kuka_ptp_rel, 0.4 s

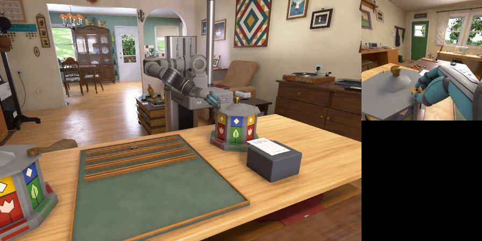R joints 101 90 85 105 -39 42 -13, 474 -130 168, 9 69 -71, 98 5 18, 13, tips 13 25 104, 20 48 104, 5 53 105. Torso joints 581. Base. Camera 1178 -589 381, -87 38 -32, 40 92 -2

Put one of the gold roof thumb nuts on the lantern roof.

GRIP(21.8)
SET_thumb({thumb_x -1.1, thumb_y -20.2, thumb_z 4.4})
SET_index({index_x 1.8, index_y 10.6, index_z 1.5})
SET_middle({middle_x -0.3, middle_y 15.2, middle_z 4.2})
